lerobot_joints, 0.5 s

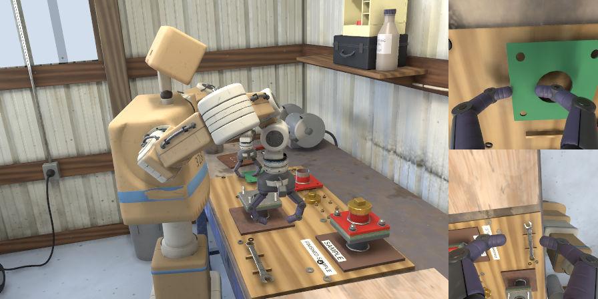R joints 135 47 -118 132 -75 26 -9, 296 -299 242, 0 0 -100, -100 0 0, 48, tips 0 -33 130, 0 32 130. L joints 97 78 -124 97 -62 -2 -62, 285 529 26, 1 -1 -100, 98 18 1, 31, tips 0 24 130, 0 -23 130. Torso joints 579. Base. Camera 171 -1174 740, 1 95 -32, 100 -3 -7
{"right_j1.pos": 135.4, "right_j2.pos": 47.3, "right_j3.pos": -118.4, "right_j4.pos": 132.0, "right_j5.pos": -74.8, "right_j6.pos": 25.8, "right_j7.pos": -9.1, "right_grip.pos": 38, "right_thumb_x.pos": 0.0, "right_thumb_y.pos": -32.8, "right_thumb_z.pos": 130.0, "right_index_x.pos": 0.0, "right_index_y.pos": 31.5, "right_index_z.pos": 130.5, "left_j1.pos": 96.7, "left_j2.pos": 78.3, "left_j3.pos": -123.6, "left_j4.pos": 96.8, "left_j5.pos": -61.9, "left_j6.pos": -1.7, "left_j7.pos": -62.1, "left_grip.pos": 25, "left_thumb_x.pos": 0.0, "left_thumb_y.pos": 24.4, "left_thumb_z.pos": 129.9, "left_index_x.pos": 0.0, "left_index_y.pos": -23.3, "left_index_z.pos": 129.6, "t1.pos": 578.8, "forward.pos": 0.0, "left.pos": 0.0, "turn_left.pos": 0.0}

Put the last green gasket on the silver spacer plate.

{"right_j1.pos": 135.4, "right_j2.pos": 47.4, "right_j3.pos": -118.4, "right_j4.pos": 132.0, "right_j5.pos": -74.9, "right_j6.pos": 25.7, "right_j7.pos": -9.2, "right_grip.pos": 38, "right_thumb_x.pos": 0.0, "right_thumb_y.pos": -33.4, "right_thumb_z.pos": 130.7, "right_index_x.pos": 0.0, "right_index_y.pos": 31.6, "right_index_z.pos": 130.3, "left_j1.pos": 101.2, "left_j2.pos": 80.1, "left_j3.pos": -120.4, "left_j4.pos": 102.9, "left_j5.pos": -69.5, "left_j6.pos": -2.5, "left_j7.pos": -57.8, "left_grip.pos": 13, "left_thumb_x.pos": 0.0, "left_thumb_y.pos": 20.9, "left_thumb_z.pos": 128.3, "left_index_x.pos": 0.0, "left_index_y.pos": -19.3, "left_index_z.pos": 129.6, "t1.pos": 578.8, "forward.pos": 0.1, "left.pos": -0.2, "turn_left.pos": 0.0}
